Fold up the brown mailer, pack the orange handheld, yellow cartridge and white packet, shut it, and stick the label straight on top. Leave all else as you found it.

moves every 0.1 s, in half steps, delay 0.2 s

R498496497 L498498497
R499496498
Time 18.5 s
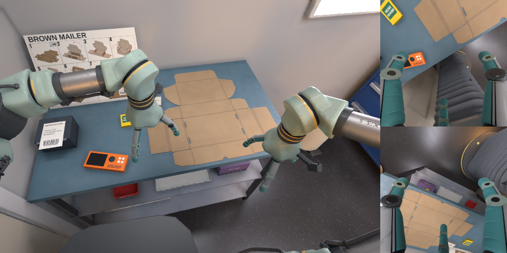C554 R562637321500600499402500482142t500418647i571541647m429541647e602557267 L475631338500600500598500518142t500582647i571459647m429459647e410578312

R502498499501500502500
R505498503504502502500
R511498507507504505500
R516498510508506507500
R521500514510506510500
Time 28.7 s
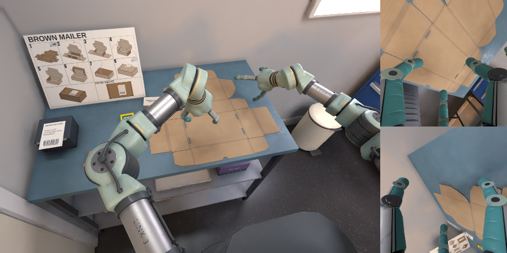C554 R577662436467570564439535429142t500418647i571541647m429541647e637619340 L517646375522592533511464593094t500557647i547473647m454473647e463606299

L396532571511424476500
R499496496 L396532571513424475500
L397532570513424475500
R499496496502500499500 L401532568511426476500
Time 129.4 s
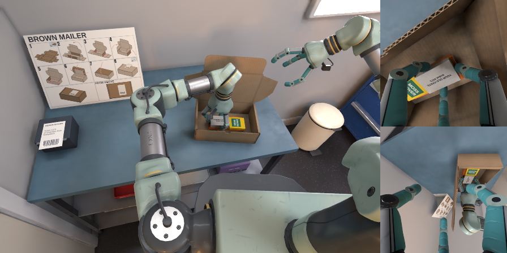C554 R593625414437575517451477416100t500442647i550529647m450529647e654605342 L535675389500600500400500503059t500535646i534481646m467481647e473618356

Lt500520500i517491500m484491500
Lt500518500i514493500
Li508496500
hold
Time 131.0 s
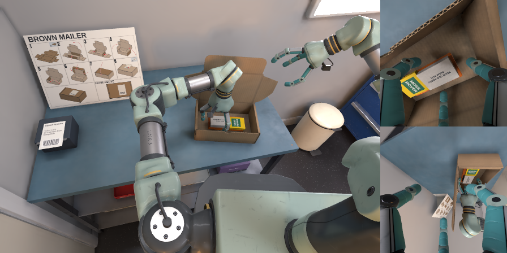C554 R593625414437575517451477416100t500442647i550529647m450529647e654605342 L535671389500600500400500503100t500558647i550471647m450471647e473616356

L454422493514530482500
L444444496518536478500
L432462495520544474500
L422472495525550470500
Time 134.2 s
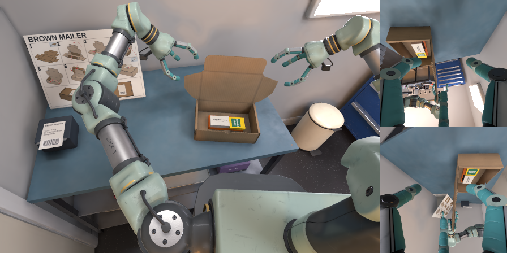C554 R593625414437576517451477416100t500442647i550529647m450529647e654604342 L498625416565575512459521589100t500558647i550471647m450471647e443603343

R403500502498488507500 L598500499495508494500
R390500502498486507500 L611500499495512494500
R392496501501484507500 L608498499498514494500
R418490499514480505500 L584492497512518496500
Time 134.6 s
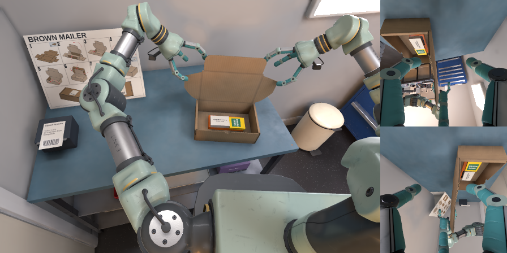C554 R583625414434574513455476414100t500442647i550529647m450529647e648605345 L508625416567574509462524590100t500558647i550471647m450471647e448604346

R448484498527476502500 L553484496526522497500
R473480495537474499500 L528480493537526499500
R484478490540472496500 L515478490541528501500
R489480486542472495500 L512482486541528504500
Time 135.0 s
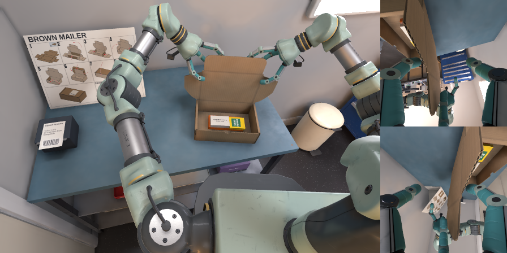C554 R569625415431572509464477410100t500442647i550529647m450529647e639605350 L522625416569572504470523593100t500558647i550471647m450471647e456604351

R489484483541472494500 L509486483541528506500
R490490480539472492500 L510490477541528506500
R492494476541472491500 L509494475541530506500
R492502473541470494500i498496500 L507500474541530504500m501498500
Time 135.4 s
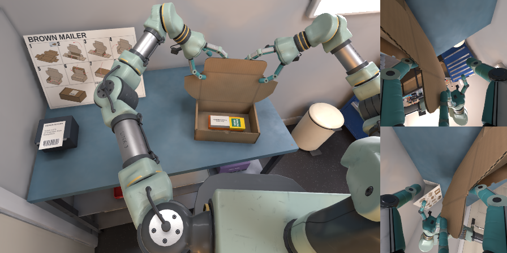C554 R565621413431571515481502402101t500442647i552531647m449528647e641605349 L525621415570571510488498599101t500558647i551470646m449472647e454605350

R495512474540470496500i498494500m501502500 L506510472540530499500i499504500m501497500
R499534476534472504500i498493500 L500534474534528491500i499506501m501496500
R504556479525476513500i498493501 L494556479523524484500m501495500
R513574487510484520500i500493501m503504500 L485574487508514481500i500507501
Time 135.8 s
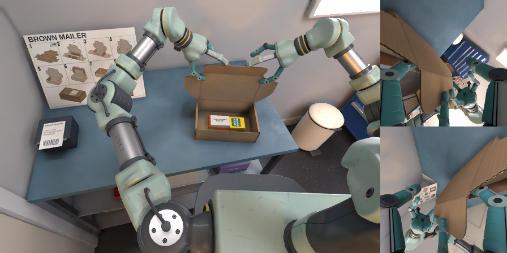C554 R564621409431569520497525403101t500442647i550533646m449527647e645607347 L526621411570570515504475597101t500558647i550467646m449474647e450607347

R521576494498494517500i502493501m504504500 L478576494498504484500i501506500m504495500
R533554494493506498500m506504500 L466554496494494502500i502505500m507495500
R544526491494512479500i503495500m507503500 L457524493497488522500m508496500
R550498489500516462500i503497500m508502500 L450498491502486539500i502501500m509498501
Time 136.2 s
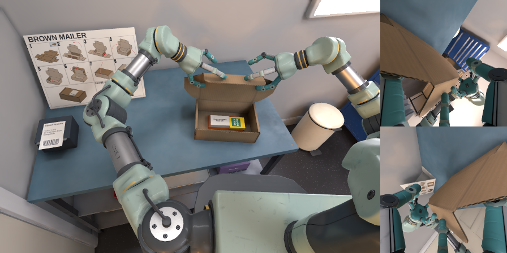C554 R565630407423561519504534406100t500442647i547528647m445528646e650619344 L525630408578562513511466594102t500558647i549472647m444471646e445618344

R549484487505514455500i503499500m508501501 L451484490507486545500i501499500m509500501
R541478488511512453500i501502500m508500501 L460478491513488546500i500497500m509501501
R534476491514510453500i500504500m508499501 L467476493519490546500i500497500m509502501
R528474493517508454500m507498500 L473474495521494547500i500497500m508503500
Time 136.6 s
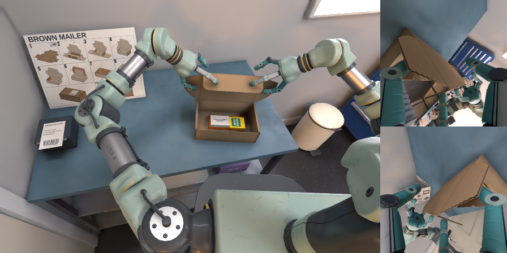C554 R572633405435573523503532405101t500442647i550524647m447532646e654613342 L517633407566573518509468594102t500558647i550475647m448467646e441613341

R523472494520504454500i500503499 L476474496525496544500e504448502
R515474493526500459500m505498500e490448503 L483474495528500539500m505503500e506462501
R508474494533494464500i500501500m503498501 L492476493534506534500m504503500e496476495
R499478493537490469500 L499478493539510528500m503503500e495482494
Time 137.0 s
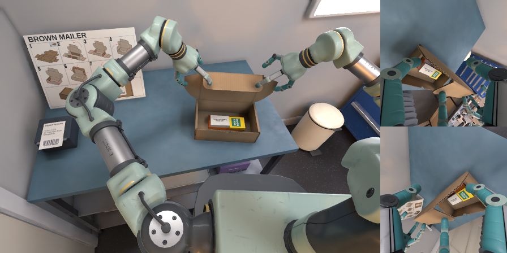C554 R578630405458585533507539408099t500442647i550528647m452531646e654601342 L512630407544585530514461591099t500558647i550471647m452469647e440603341

R496476495540486474500m501498500 L503476495541514524500m502502500
R492480496541480481500 L508480497541520516500m501501500
R492482499539472488500m500499500 L509482498539528510500m500500501
R491486502533466494500 L511486501534534501500
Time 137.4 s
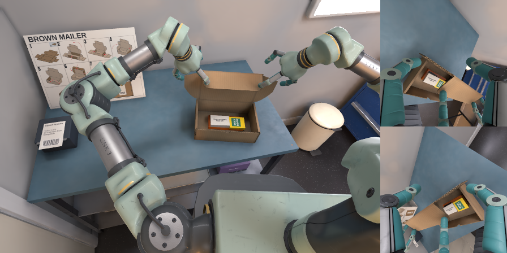C554 R579626404472583548520554418098t500442647i550529647m453529647e654595341 L510626407531583546526446580098t500558647i550471647m453472646e439599339

R491490505528460501500m499500500 L511492504528538496500m499499501
R491494505523458507500m499501500 L512496506523542490500m498499500
R489498506517456512500 L511498507519544488500
R492500509511456517500m498501500 L512502509511544481500m497499500
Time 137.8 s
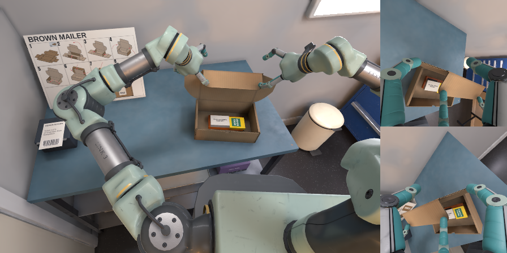C554 R578623405467574559536567436098t500442647i550529647m452528647e657597339 L512623407537574556540433562098t500558647i550471647m453472647e435602337

R491504512502458522500m498501500 L511506511501542479500m498498500
R495512514489466524500 L510512513487534477500m498498500
R497516512477476526500m498501500 L505516513474524477500
R497518510470486523500m499502500 L504518512468514479500
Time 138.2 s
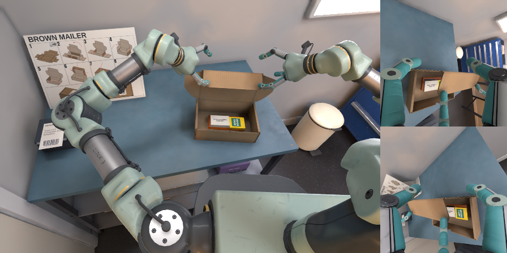C554 R576623406447566553545575451099t500442647i550529647m451528647e661605336 L514623408557566549548425546099t500558647i550471647m451472647e432608335

R498514507471492518500m499502500 L503514508471508482500
R500510503480496510500 L502508503481504489500m500498500
R500502500 L502502499
hold
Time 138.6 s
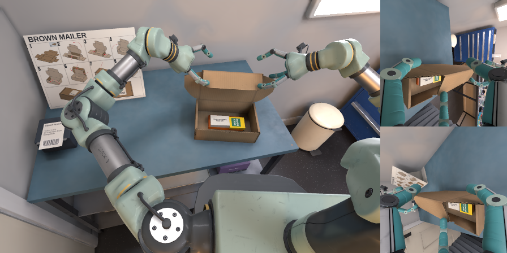C554 R575626408434564538541574446100t500442647i550529647m449529647e660610338 L515626410568565533545427551100t500558647i550471647m449471647e436612337

Rm501501500
Lm501499500
hold
Rm502500500 Lm502499500
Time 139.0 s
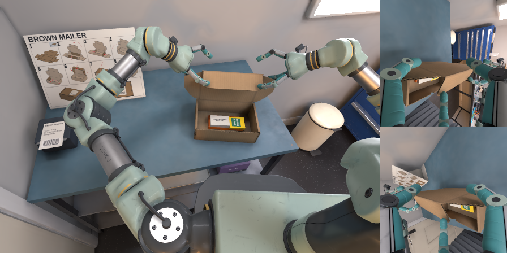C554 R575627408431564533539572442101t500442647i550529647m448530646e659611338 L516627410571564528543428555101t500558647i550471647m448470647e436612338

hold
R497500500 L502498499500500500500m503500500
Rm503500500
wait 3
R502498496492512493500t500508500i493496500m509496501 L496498495493488508500t500492500i494504500m508504500
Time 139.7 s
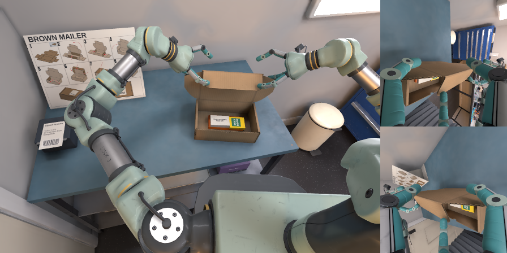C554 R574627408431564533539572442100t500442647i550529647m449529646e659611338 L516627410571564528543428555100t500558647i550471647m449471646e437612338

R504498492483524488500t500511500i490494500m511494500 L495498491484476515500t500488500i491506500m511506500
R507500489469534486500t500510500i490494500m511494500 L493502488470466516500i490506500m511506500
R509508485459540489500t500506500i490494500m511495500 L492508486459460512500t500494500i490506500m511506500
R509512485451542495500t500504500i495498500m509496500 L493512485449458507500t500496500i495502500m505502500
